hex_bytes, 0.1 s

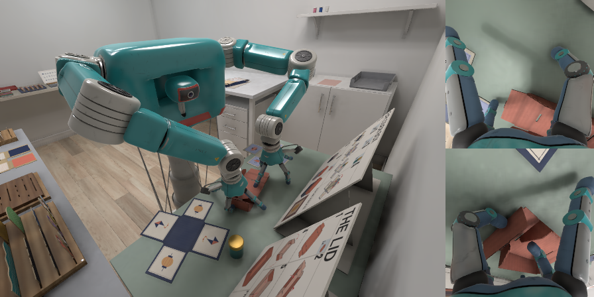R 21 500 493, 11 97 23, 46 -26 85, 44, tips 0 -32 111, 91 0 113, 0 25 109, -93 0 112. L 170 492 614, 18 98 11, 57 -1 -82, 114, tips 0 64 123, 95 0 110, 0 -64 123, -96 0 108. Base. Camera 508, -3 52 85, 100 5 0

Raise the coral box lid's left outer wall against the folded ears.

7FD8137C56967FD80BB878008008007E980081280080080081780080F80080080080080080019A800800800800800800800800800800800800800800800
